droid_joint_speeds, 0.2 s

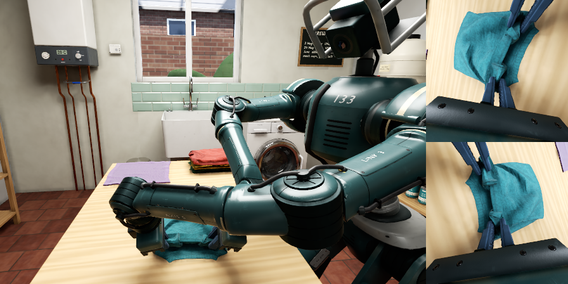R joints 90 -15 -115 78 -100 98 97, 415 39 834, 29 -51 -81, -13 -86 50, 14. L joints 77 17 -88 55 115 -76 -152, 537 28 838, -24 -50 -83, -1 86 -51, 10. Torso joints 356. Base. Camera 526 572 1230, -19 -95 -26, -98 19 1

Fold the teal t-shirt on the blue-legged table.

[0.04, 0.13, 0.07, 0.19, -0.06, -0.15, 0.08, 0.84, 0.07, -0.07, -0.09, -0.04, -0.11, -0.09, 0.10, 0.86, 0.000, 0.000, 0.000, 0.00]
